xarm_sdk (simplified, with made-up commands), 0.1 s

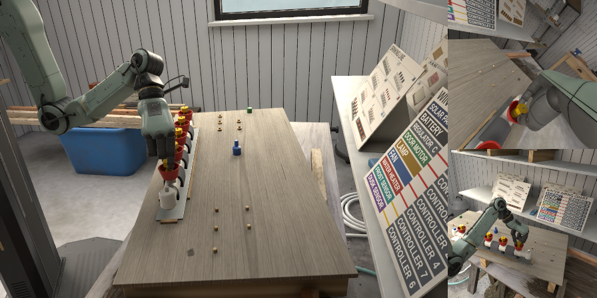R 422 -285 849, 0 0 -100, -3 -100 0, 9, tips 9 35 148, 22 72 150, 8 54 75, -14 52 67. Base. Camera 396 -1098 1264, 19 88 -44, 97 -24 -7
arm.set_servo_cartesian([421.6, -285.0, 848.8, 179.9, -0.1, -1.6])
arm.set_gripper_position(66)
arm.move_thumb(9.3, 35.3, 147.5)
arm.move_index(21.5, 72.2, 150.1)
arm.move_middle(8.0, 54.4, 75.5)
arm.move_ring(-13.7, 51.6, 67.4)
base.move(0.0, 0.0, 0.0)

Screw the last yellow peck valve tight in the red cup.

arm.set_servo_cartesian([419.0, -283.7, 849.7, 180.0, -0.1, 4.9])
arm.set_gripper_position(69)
arm.move_thumb(9.3, 34.6, 147.5)
arm.move_index(21.5, 71.6, 148.9)
arm.move_middle(8.0, 54.5, 75.4)
arm.move_ring(-13.7, 50.8, 68.0)
